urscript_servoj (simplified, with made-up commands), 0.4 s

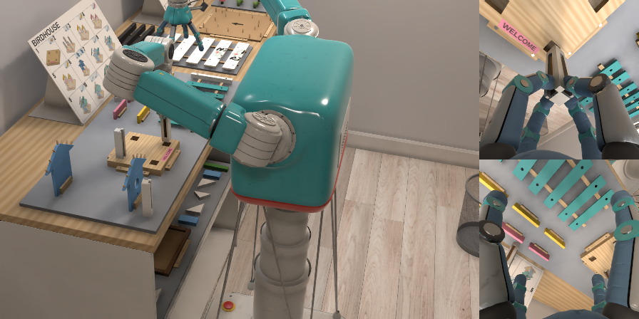R joints 95 79 -72 108 109 -95 -39, 428 -310 245, 0 1 -100, 0 100 1, 126, tips 0 -73 123, 72 0 123, 0 72 123, -72 0 123. L joints 110 22 -90 91 -71 64 88, 387 -77 142, 0 -17 -98, 100 0 0, 11, tips 0 12 121, 12 0 122, 0 -13 122, -12 0 122. Torso joints 391. Base. Camera -193 1414 1083, 19 -80 -57, -97 -26 4
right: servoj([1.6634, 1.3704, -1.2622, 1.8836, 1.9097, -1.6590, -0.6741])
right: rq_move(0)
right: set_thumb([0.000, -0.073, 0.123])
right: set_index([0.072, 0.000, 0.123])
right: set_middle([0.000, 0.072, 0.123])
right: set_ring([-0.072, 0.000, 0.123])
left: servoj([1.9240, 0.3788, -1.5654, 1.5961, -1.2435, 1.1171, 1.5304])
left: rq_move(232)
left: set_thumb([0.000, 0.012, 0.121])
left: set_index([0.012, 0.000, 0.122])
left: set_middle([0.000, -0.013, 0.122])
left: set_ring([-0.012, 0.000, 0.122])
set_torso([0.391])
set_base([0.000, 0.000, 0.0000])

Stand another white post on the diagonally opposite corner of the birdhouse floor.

left: servoj([1.9428, 0.3274, -1.5830, 1.5446, -1.2283, 1.1682, 1.5352])
left: rq_move(255)
left: set_thumb([0.000, -0.009, 0.107])
left: set_index([-0.019, 0.000, 0.096])
left: set_middle([0.000, 0.019, 0.096])
left: set_ring([0.019, 0.000, 0.097])
set_base([0.000, 0.000, 0.0001])
